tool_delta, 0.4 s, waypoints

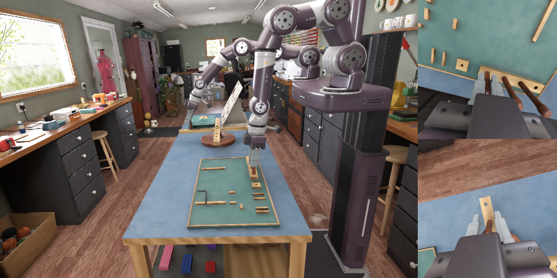R -145 348 1289, -41 91 4, 10 0 99, 32. L 142 408 827, -11 99 -1, -7 0 100, 15. Base. Camera 484, -3 34 94, 100 7 0

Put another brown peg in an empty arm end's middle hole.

R479531378499489498500 L549516416500500513486 B500500500
